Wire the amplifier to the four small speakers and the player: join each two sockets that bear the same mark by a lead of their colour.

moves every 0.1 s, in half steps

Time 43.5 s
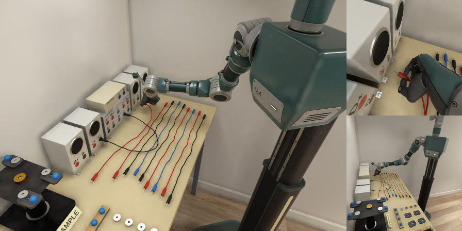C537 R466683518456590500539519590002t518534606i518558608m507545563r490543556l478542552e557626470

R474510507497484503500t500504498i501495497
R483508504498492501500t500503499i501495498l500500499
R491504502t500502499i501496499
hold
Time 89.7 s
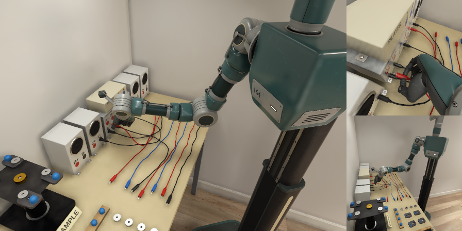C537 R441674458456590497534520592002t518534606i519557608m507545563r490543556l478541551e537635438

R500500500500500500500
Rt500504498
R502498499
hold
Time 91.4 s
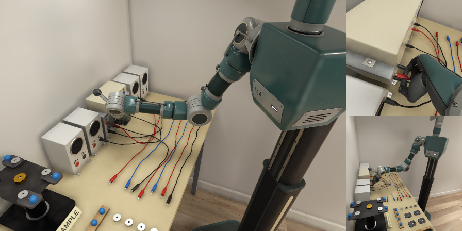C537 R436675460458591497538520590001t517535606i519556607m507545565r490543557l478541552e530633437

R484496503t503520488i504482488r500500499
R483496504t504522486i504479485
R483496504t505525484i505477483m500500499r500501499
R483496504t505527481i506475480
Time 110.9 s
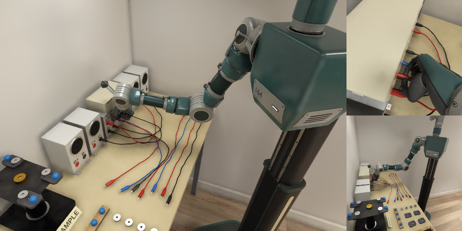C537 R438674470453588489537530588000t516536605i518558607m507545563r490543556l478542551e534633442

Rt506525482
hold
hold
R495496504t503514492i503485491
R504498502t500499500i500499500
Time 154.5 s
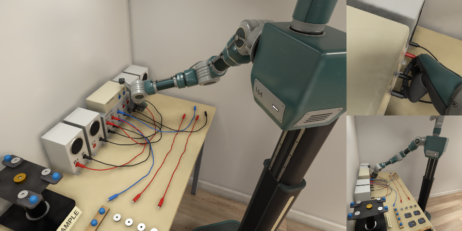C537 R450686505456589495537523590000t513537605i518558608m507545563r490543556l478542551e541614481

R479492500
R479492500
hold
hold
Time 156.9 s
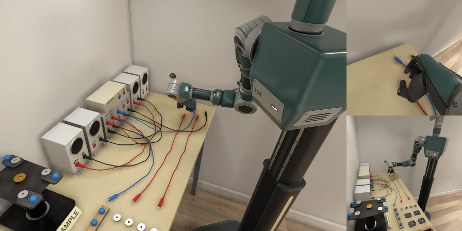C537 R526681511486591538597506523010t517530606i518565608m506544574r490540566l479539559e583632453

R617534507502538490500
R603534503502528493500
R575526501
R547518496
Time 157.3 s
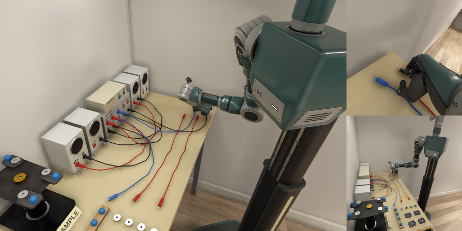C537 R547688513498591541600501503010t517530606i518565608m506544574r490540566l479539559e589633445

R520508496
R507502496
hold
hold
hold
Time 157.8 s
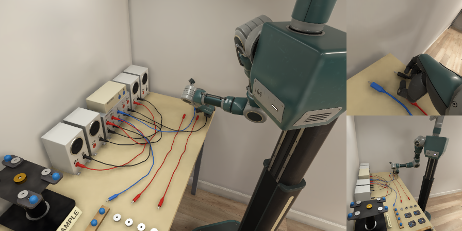C537 R550689513498591541600501503010t517530606i518565608m506544574r490540566l479539559e591632444

hold
R497500497
hold
R497500497
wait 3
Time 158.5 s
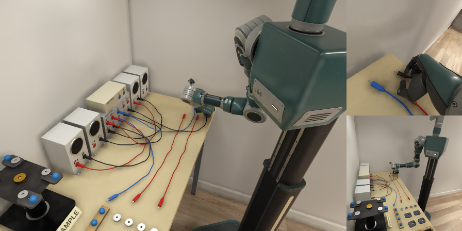C537 R550689512498591541600501503010t517530606i518565608m506544574r490540566l479539559e591632444

R514502498500504500500
R527504498499506498500
R524512497
R509520498500502500500e501500504
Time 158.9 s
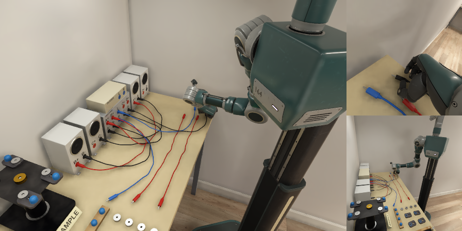C537 R554691512500592540600500500010t517530606i518565608m506544574r490540566l479539559e592632443

R500524497
R499524498
hold
hold
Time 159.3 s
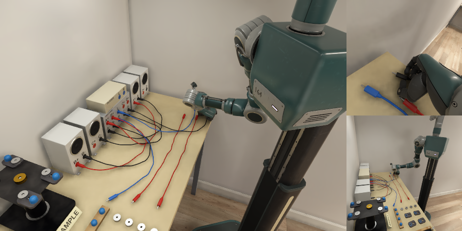C537 R553694512500591541600500500009t518530606i518565607m506544574r490540566l479539559e591632443

R500504497
Rt500499501
Rt500502501i500498501
Rt500504501i500496501
Ri500495500
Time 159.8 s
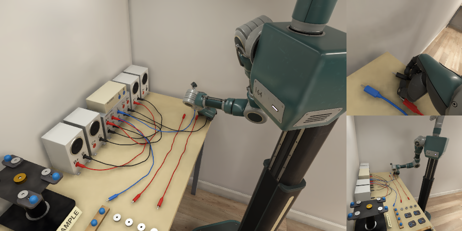C537 R553694512500591541600500500007t518531606i518564608m506544574r490540566l479539559e591632443

Rt499503500i500495500
Rt499502500i500495500
Ri500495500
Rt499498500i500499500
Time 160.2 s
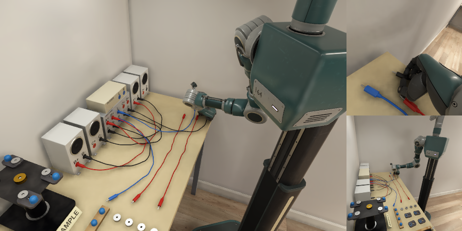C537 R553694512500591541600500500002t518534606i518559608m506544574r490540566l479539559e591633443

Rt500501498i501498498m500500499r500500499l500500499
Rt500505497i501495497m500500497r500500497l500500497
Rt500508497i501493497
Rm500500497r500500497
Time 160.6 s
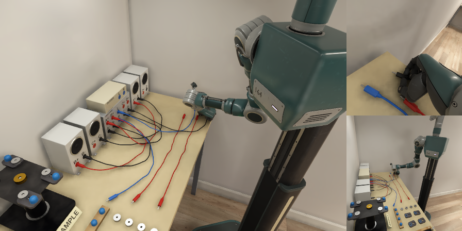C537 R553694512500591541600500500001t518534605i519557606m506544572r490540564l479540557e591633443

R500500497t500508497i501493497m500500497r500500497l501501498
R499496498m500500497l501501498
R494490500t500508497i501492497m500500497r500500497l501501498
R485480505t501507497i501493497m500500497r500500497l500500498
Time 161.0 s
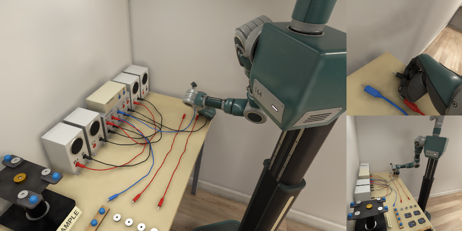C537 R553694512500592540600500500000t518535605i519557607m506544568r490540561l479540555e591633443

R471464512500494500500t501504499i501496499m500500497l500500498
R457452521500486500500t501503499i501497499m500500497r500501497l500500498
R444450530500476500500
R438456535500470500500m500501498l500501499e484488548
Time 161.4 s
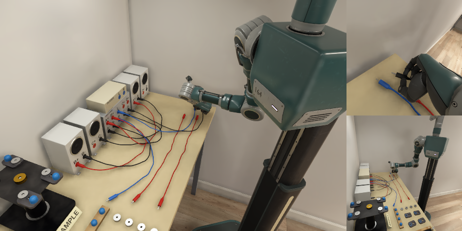C537 R545685517496592540600500509001t518534606i519557608m506544565r491541557l479541552e589632448

R435464538500468500500r499502499e484486551
R438472541500466500500e484484548
R440478541500466500500e484484546
R442484540501464502500e485484544
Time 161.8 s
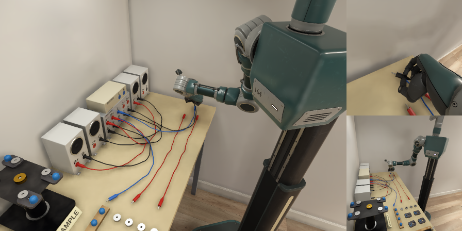C537 R532679525487592538595500532002t518534606i519557608m506545564r490543557l478541552e586629458

R443488538501464502500e486484542
R445492540500464500500t501504498i500496498e486482539
R445494540500464500500e484482540
R445496540501464502500t501505498l500500499e484482540
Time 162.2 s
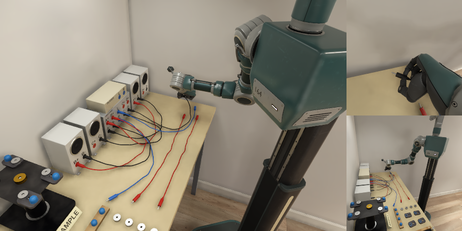C537 R520678534478592534583500555002t518534606i518557608m506545564r490543557l478541552e583625466

R445498540501464502500t501506497i501495497m500500499
R445500540500464500500i501494497
R441502538500464500500t501508496i502493496
R439504537501464502500i502492496
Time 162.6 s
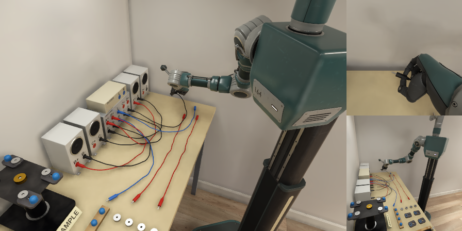C537 R507678542470592527567500574001t519535606i519557607m506545563r490543556l478541551e579622473

R436506537501464502500t501509496r500501499
R433510539500466500500i501491495e456478535
R428514539500468500500e444478536
R425518536501470502500e436480529
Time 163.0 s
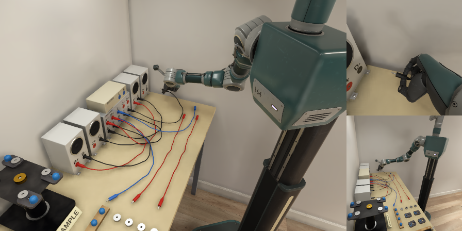C537 R493680550465592519547499588001t519535606i519557607m506545563r490543556l478542551e571618480

R430520532501476502500
R439518527501484502500
R455514515
R472508508500498500500
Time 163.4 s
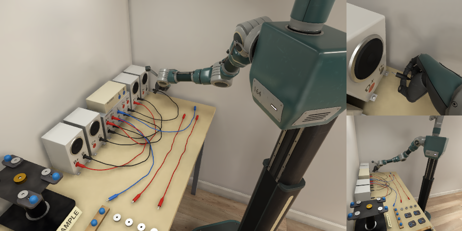C537 R480684556462591515535499594001t519535606i519557607m506545563r490543556l478542551e558616482

R490504501t501508497i501493497
Rt500505498i500495498
Rt500504499i500496499
hold
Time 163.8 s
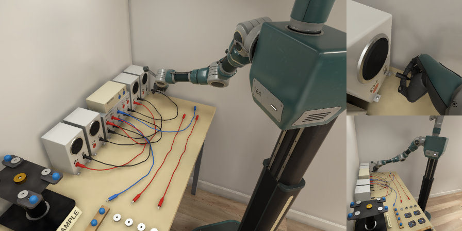C537 R479685557462591515535499594001t518535606i518557608m506545563r490543556l478542551e556616482

Rt501504498m500500501r500499500
Ri501496497l500500501
hold
hold
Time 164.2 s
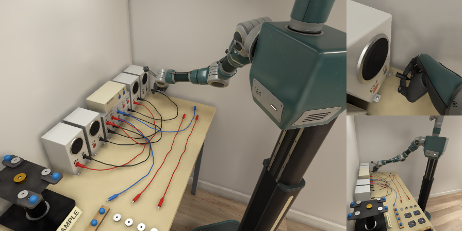C537 R479685557462591515535499594002t519534606i518557608m506545563r490543556l478542551e556616482

hold
R490498498500502500500
R480498499501506502500
R477496501
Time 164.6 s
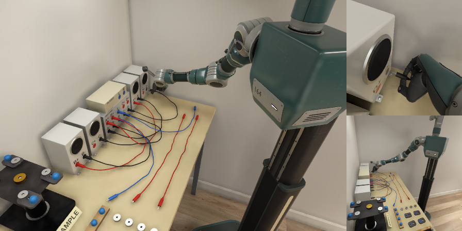C537 R477685557462591516537499593002t519534606i519557608m506545564r490543556l478542552e553616482

R484498500
R493498501
R497498500
hold
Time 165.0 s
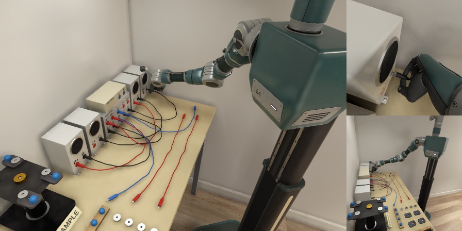C537 R474685557462591516538499593002t519534606i519557608m506545564r490543556l478542552e550616481

hold
hold
R496498501t501508497i501492496m500500501r500500501l501500501
R490498504t501513494i502488494
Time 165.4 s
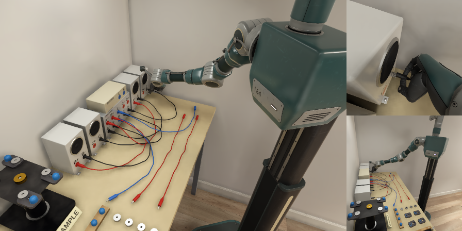C537 R474685558462591516538499593002t518535606i518557608m506545564r490542556l478542552e549616481

R486496502t502514492i503487492l501500500
R483494502t503517490i503484490m500500499r500500499
R480494501t504520489i504482488l500500499
R480494501t504522486i505480485r500501499
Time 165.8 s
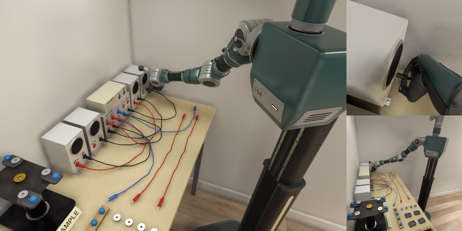C537 R472685558463591516538499592000t517536606i519557608m506545564r490542556l478541552e546615481

R477492501t505524484i505477483
R476492503t506526481i506475480
R476492503t507527480i507474479
R477492501t506527480
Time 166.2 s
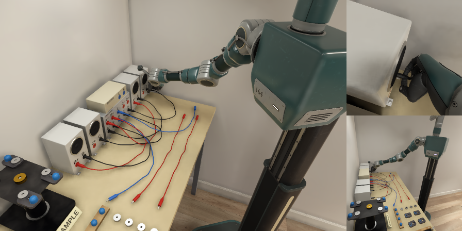C537 R471685559463591516538499592000t516536605i518557607m506545563r490543556l478542551e543614481

hold
hold
R494494500t503515491i503485491
R504496499t500499500i500499500
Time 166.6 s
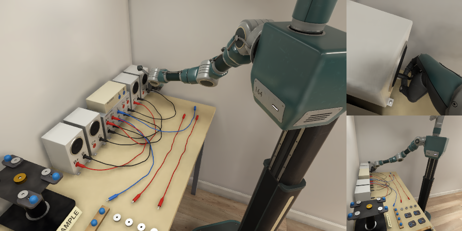C537 R471685559462591516538499592000t516536606i519557608m506545563r490543556l478542551e543614481

R507496499500498500500i500501500
R505496496t500498500i500502500
R506490495t500498500i500502500
R513482491t500497500i500502499
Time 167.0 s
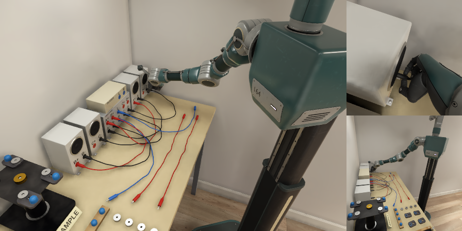C537 R471684559462591516537499593004t516534606i518560608m506545563r490543556l478542551e546615481

R535476483500504500500t500495500i499505499m500499504r500498503l500499501
R559474470500510500500t501496500m500500506r500499503l501498505
R581474453500524500500m500500506r500498507l500499504e583514495
R592472441500536500500m500500506l500499503
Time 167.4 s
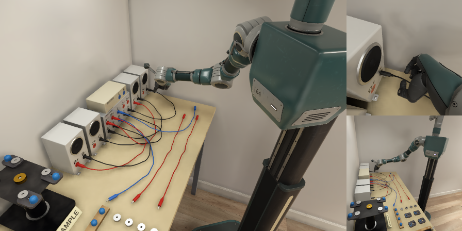C537 R484679552464591520548499588010t517529606i518565607m506544569r490541561l478540555e560617481

R594480432500544500500m500499505r500500504l500500502
R589488428500548500500t501500501r500500502
R580498428499552498500m500500502r500500502l501500502
R575502427499554498500e517532456
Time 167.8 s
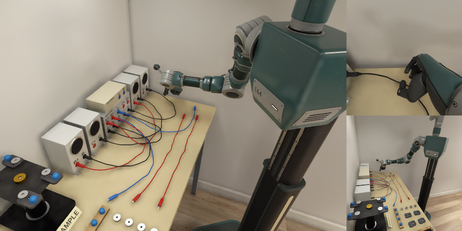C537 R502677538473591531575500567010t517529607i518565607m506543573r490541565l478540557e572623473

R569508424500554500500l500500502e510530454
R568512423500554500500r500499501l500500502
R567516421500554500500
R568520420500552500500
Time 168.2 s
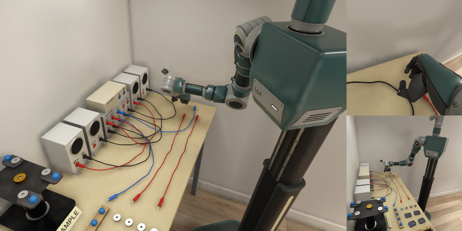C537 R517679523486591539594500535010t518529607i518565607m506543574r490540566l478540559e574630462

R572524419500550500500e504536419
R577528418499546498500e509532416
R574530423499538498500
R567530437500528500500
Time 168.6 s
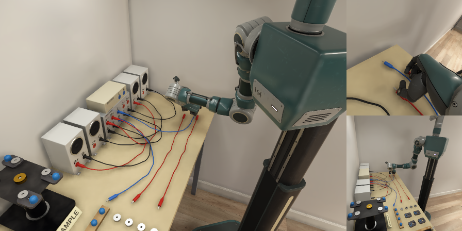C537 R532685508498591541600500505010t518529607i518565607m506543574r490540566l478540559e578636446

R550526457500516500500
R532518472
R515510487
hold
